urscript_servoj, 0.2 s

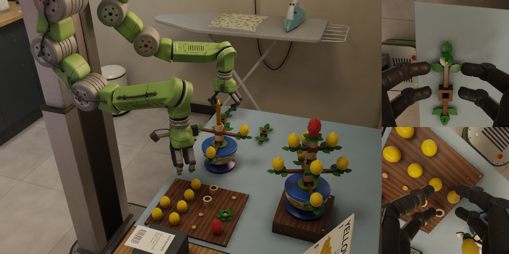R joints 1 -24 50 79 131 132 2, 423 -206 128, 0 0 -100, -62 78 0, 27, tips 19 -22 146, 18 21 147, -18 22 146, -18 -22 147. L joints 24 -33 62 55 149 101 -52, 378 330 36, 0 0 -100, 100 5 0, 36, tips 19 26 131, 18 -26 131, -18 -26 130, -18 25 131. Torso joints 840. Base. Camera 887 -1132 899, -36 77 -52, 92 39 -5
servoj([0.0213, -0.4194, 0.8689, 1.3816, 2.2925, 2.3069, 0.0295]) # right
rq_move(200) # right
set_thumb([0.019, -0.022, 0.146]) # right
set_index([0.018, 0.021, 0.147]) # right
set_middle([-0.018, 0.022, 0.146]) # right
set_ring([-0.018, -0.022, 0.147]) # right
servoj([0.4173, -0.5675, 1.0817, 0.9544, 2.5939, 1.7649, -0.9136]) # left
rq_move(183) # left
set_thumb([0.019, 0.026, 0.131]) # left
set_index([0.018, -0.026, 0.131]) # left
set_middle([-0.018, -0.026, 0.130]) # left
set_ring([-0.018, 0.025, 0.131]) # left
set_torso([0.840])
set_base([0.000, 0.000, 0.0000])

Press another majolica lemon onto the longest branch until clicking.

servoj([0.0678, -0.4266, 0.8263, 1.4152, 2.3089, 2.2814, 0.1569]) # right
rq_move(199) # right
set_thumb([0.019, -0.022, 0.147]) # right
set_index([0.018, 0.022, 0.147]) # right
set_ring([-0.018, 0.026, 0.131]) # left
